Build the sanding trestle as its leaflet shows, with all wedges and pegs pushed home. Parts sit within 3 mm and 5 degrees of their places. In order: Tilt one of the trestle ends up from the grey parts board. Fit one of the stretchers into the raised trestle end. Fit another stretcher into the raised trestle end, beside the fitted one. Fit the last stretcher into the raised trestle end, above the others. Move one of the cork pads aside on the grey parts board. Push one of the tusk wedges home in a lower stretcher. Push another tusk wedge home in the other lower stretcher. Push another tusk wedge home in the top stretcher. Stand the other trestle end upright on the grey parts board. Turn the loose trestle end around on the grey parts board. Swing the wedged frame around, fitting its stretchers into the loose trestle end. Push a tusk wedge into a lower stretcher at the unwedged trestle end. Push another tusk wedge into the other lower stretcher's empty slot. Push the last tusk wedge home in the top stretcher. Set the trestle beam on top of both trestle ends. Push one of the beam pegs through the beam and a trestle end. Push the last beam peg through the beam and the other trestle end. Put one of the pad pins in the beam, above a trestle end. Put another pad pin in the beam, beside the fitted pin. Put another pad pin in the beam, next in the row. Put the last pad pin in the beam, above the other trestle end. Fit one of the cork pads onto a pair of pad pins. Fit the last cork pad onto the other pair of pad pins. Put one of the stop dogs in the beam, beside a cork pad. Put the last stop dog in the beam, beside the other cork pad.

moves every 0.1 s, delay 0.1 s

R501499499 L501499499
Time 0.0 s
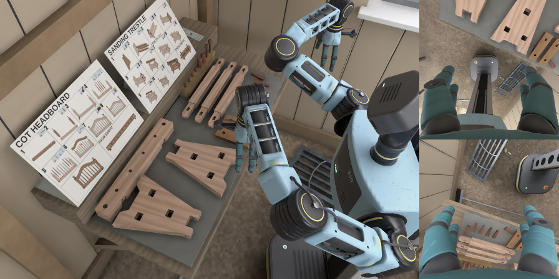C553 R612738526500600500495500400112t519434631i519566631m481566631r481434631e557692474 L524720400500600500505500600112t519566631i519434631m481434631r481566631e546678327

R501497499 L501497499
R501492499e500493500 L501493499e500494501
R501485499e500486500 L501485499e500486501
R501476499e500478500 L502477498e500478501
R501469498e500473500 L502469498e501473502
R501466498e500471500 L502467498e501471502
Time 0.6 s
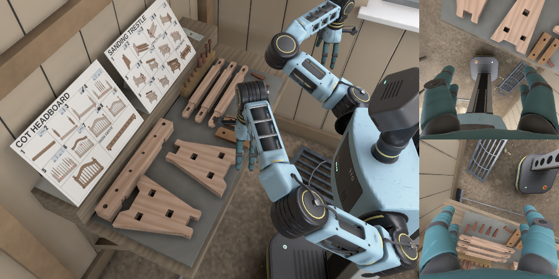C553 R612733526500600500495500400112t519434631i519566631m481566631r481434631e557687474 L524715400500600499505501600112t519566631i519434631m481434631r481566631e546673327

R501467499e500471500 L501467499e500471502
R501468499e500470500 L501468499e500470502
R501469499e500470500 L501469499e500470502
R501470499e500470500 L501470499e500470501
R501469499e500470500 L501470498e500470501
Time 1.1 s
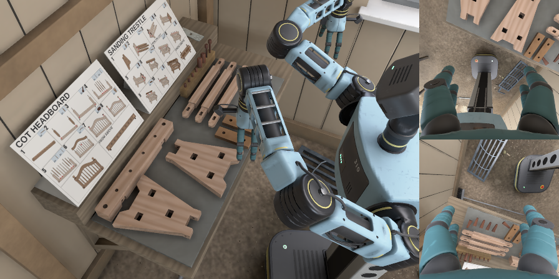C553 R612722526500600500495500400112t519434631i519566631m481566631r481434631e557677474 L524704400500600499505500600112t519566631i519434631m481434631r481566631e546663328

R501469499e500470500 L501469498e500470501
R502469499e500470500 L501469498e500471501
R502470498e500471500 L501470499e500471502
R501471498e500471500 L501471499e500472501
R501474498e499473500 L502474499e499473501
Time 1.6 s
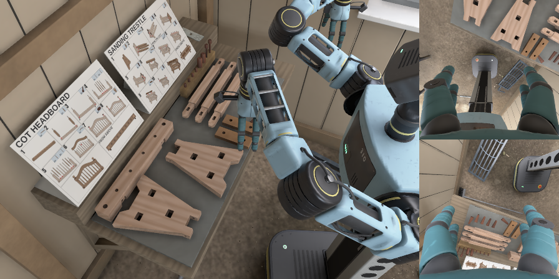C553 R612710526500600500495500400112t519434631i519566631m481566631r481434631e557665474 L524692400500600500505500600112t519566631i519434631m481434631r481566631e546652328

R501479499e499476500 L502479499e498476500
hold
hold
hold
hold
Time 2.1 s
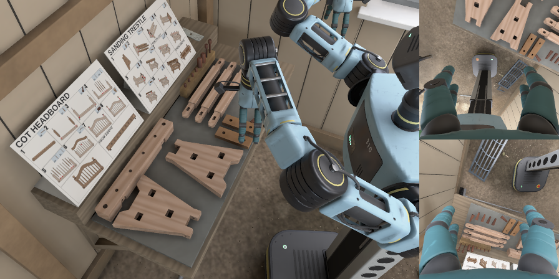C553 R612703526500600500495500400112t519434631i519566631m481566631r481434631e557657474 L524685400500600499505501600112t519566631i519434631m481434631r481566631e546643327

hold
hold
L501499498 B502499498
B509498492
B519495482
B528492473
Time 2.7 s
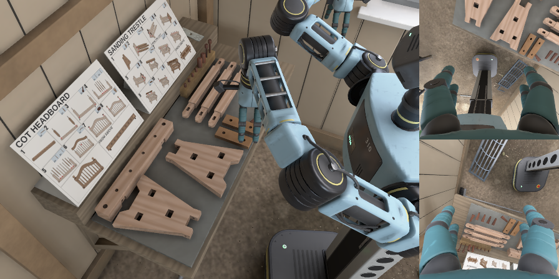C553 R613702526500600500494500400112t519434631i519566631m481566631r481434631e555657477 L523684401500600500506500600112t519566631i519434631m481434631r481566631e541643331

B537489465
B544487459
B549485453
B552484450
B553484449
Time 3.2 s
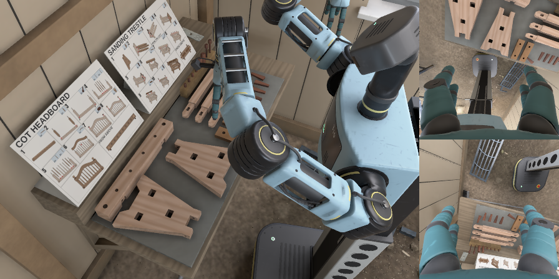C553 R612703534500600500481500402112t519434631i519566631m481566631r481434631e550657491 L507685422500600499519500598112t519566631i519434631m481434631r481566631e519643347

B552484450
B550485452
B546487457
B539489463
B531491470
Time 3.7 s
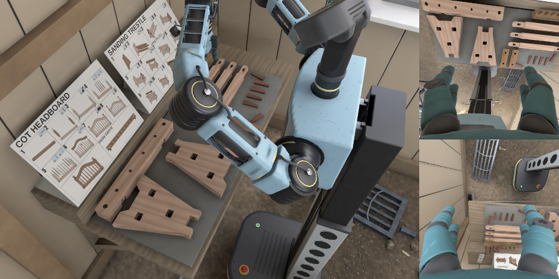C553 R614703544500600500464500407112t519434631i519566631m481566631r481434631e546657513 L492685452500600499536501593112t519566631i519434631m481434631r481566631e490643376

B522494479
B512497489
hold
hold
hold
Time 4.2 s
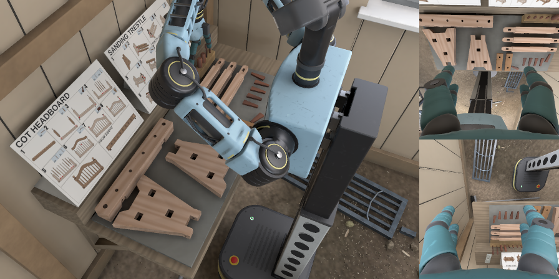C553 R616703548500600500458500409112t519434631i519566631m481566631r481434631e546657521 L487685464500600499542501591112t519566631i519434631m481434631r481566631e480643388

hold
hold
hold
hold
hold
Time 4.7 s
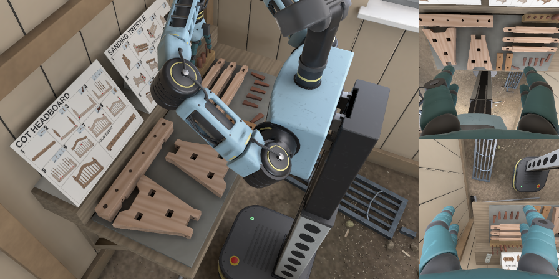C553 R616703548500600500458500409112t519434631i519566631m481566631r481434631e545657521 L487685464500600499542501591112t519566631i519434631m481434631r481566631e480643389

hold
hold
hold
hold
Lt500502499i500498499m500498499r500502499
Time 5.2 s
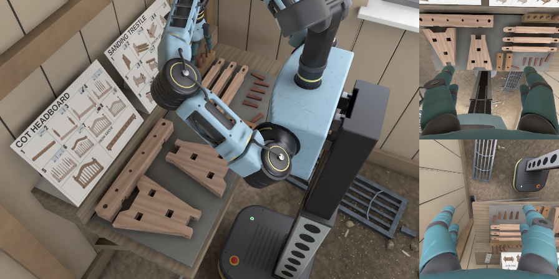C553 R616703548500600500458500409112t519434631i519566631m481566631r481434631e545657521 L487685464500600499542501591112t519566631i519434631m481434631r481566631e480643388

Lt500509496i500491496m500491496r500509496
Lt500519489i500481489m500481489r500519489
Lt500524484i500476484m500476484r500524484
Lt500519486i500480485m500480485r500520485
hold
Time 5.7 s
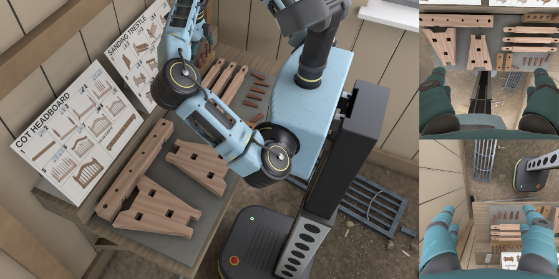C553 R616703548500600500458500409112t519434631i519566631m481566631r481434631e545657521 L487685464500600499542500591112t519588618i519414620m481414620r481586620e480643388

Li500494495m500494495r500506495
hold
hold
R501494498t500512500i500488500m500488500r500512500 L501494498t500487509i500513509m500513509r500487509
R501490498 L501490498i500513509m500513509r500487509
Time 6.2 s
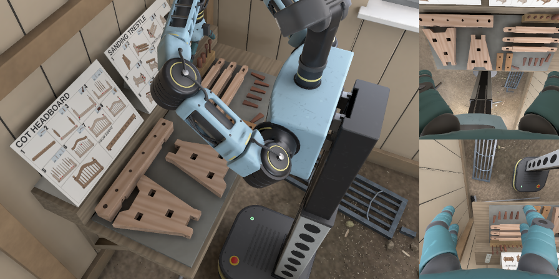C553 R616703548500600500458500409112t519435631i519565631m481565631r481435631e545657521 L487685464500600499542501591112t519594613i519407614m481407614r481593614e480643388

R501490498t500511500i500489500m500489500r500511500 Lt500487508i500513508m500513508r500487508
Rt500510499i500490499m500490499r500510499 L501494498t500489507i500510506m500510506r500490506
Rt500511500i500490500m500490500r500510500 Lt500490506i500509505m500509505r500491505
Rt500511500i500489500m500489500r500511500 Lt500494504
Rt500512500i500489500m500489500r500511500 Lt500497502i500505503m500505503r500495503
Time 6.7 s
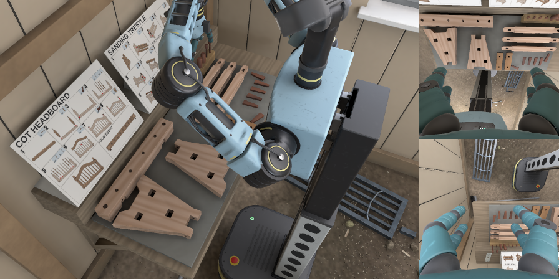C553 R616700548500600500458500409073t519456631i519546631m481546631r481454631e546656521 L487682464500600499542500591112t519573627i519426626m481426626r481575626e481642389

Rt500510500i500489500m500489500r500511500 Lt500489504i500517507m500517507r500483507
Rt500505500i500496500m500496500r500504500 Lt500496502i500505502m500505502r500495502
Rt500503500i500495500m500495500r500505500 Lt500502499i500498499m500498499r500502499
R501499498t500503499i500496499m500496499r500504499 L501499497
R501499497t500510498i500485498m500485498r500515498 L501499496
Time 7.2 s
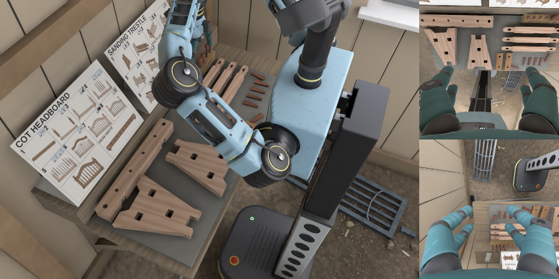C553 R616700548500600500458500409053t519466631i519536631m481536631r481464631e546656521 L487682464500600499542501591112t519571628i519430629m481430628r481570628e481642389

Rt500503499i500495499m500495499r500505499
Rt500497500i500502500m500502500r500498500 Lr500501500
Rt500494501
Ri500504501m500504501r500496501
hold
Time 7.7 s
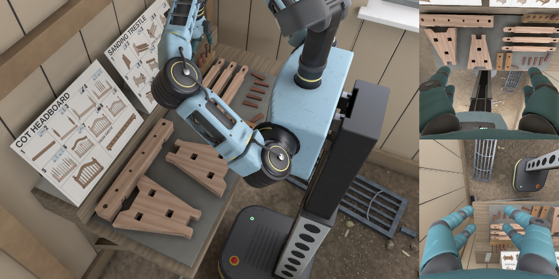C553 R616700547500600500458500409052t519466631i519534631m481534631r481466631e546656521 L487682463500600499542501591112t519572628i519429628m481429628r481572628e481642388

hold
L501500499
L503502500501500498500
L506507504503500495500
L511513509506500490500e495508500
L516520515509499485500e492512500
L522525520512498480500e489516499
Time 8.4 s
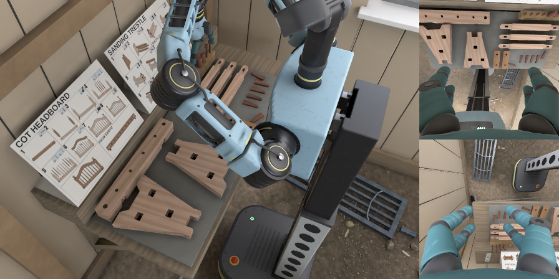C553 R616700547500600500458500409052t519466631i519534631m481534631r481466631e546656521 L490686466508600504542493591112t519572628i519428628m481428628r481572628e479644388

L527528525514496475500e486522499
L533529530517493470500e484527498
L536528534518490465500e483533497
L537525537520485460500e481538495
L534521540520479456500e481543493
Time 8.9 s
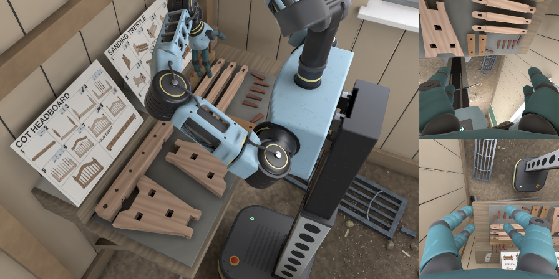C553 R616700547500600500458500409052t519466631i519534631m481534631r481466631e546656521 L503696479544586526524461589112t519572628i519428628m481428628r481572628e474654388

L527518542519472453500e481548490
L516518543517465450500e483551490
L501522542513457449500e485555488
L484531539508450448500e487559484
L467546532501443448500e491563481
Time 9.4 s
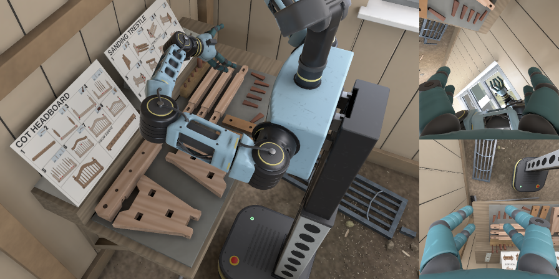C553 R616700547500600500458500409052t519466631i519534631m481534631r481466631e546656521 L510702495565544562463447576112t519572628i519428628m481428628r481572628e468668385

L453565520492437448500
L444585505481432446500
L443599489472428439500e505561481
L448599476467423427500e509554486
L458581470469422416500e511544493
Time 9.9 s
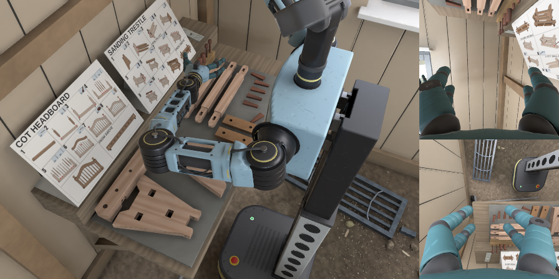C553 R616700547500600500458500409052t519466631i519534631m481534631r481466631e546656521 L491728502517526595402511514112t519572628i519428628m481428628r481572628e466692378

L470553473477424411500e510528502
L480524480487428413500e509516510
L487501488496431419500e507506515
L493488492501433425500e506501518
L496482493504434431500e506499518
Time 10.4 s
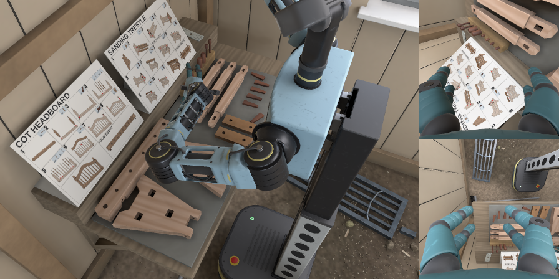C553 R616700547500600500458500409052t519466631i519534631m481534631r481466631e546656521 L478744495477560577508580441112t519572628i519428628m481428628r481572628e470703379

L497482490504434436500e506498518
L497485485503435441500e506500515
L494491478501435446500e505501511
L490499470498435451500e504504507
L485507461493435455500e504507502
